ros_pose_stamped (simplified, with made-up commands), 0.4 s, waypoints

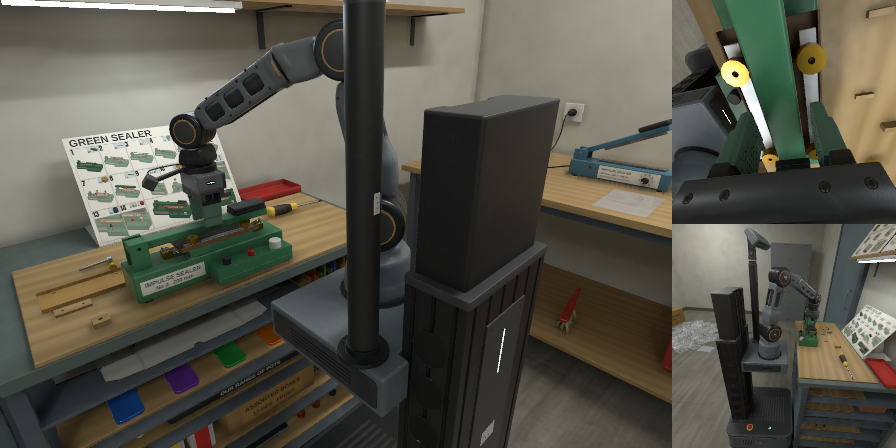R 355 225 137, -1 1 -100, 100 -4 -1, 50. Base. Camera -452 576 467, 68 -62 -39, -68 -74 -2
pose: {position: {x: 0.3554, y: 0.2247, z: 0.1373}, orientation: {x: -0.720, y: -0.694, z: 0.000, w: 0.005}}
gripper: {position: 0.0497}
base: {forward: 0.0000, left: 0.0000, turn_left: 0.000}

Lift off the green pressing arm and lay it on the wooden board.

pose: {position: {x: 0.3555, y: 0.2246, z: 0.1223}, orientation: {x: -0.720, y: -0.694, z: -0.001, w: 0.005}}
base: {forward: 0.0001, left: 0.0000, turn_left: 0.000}
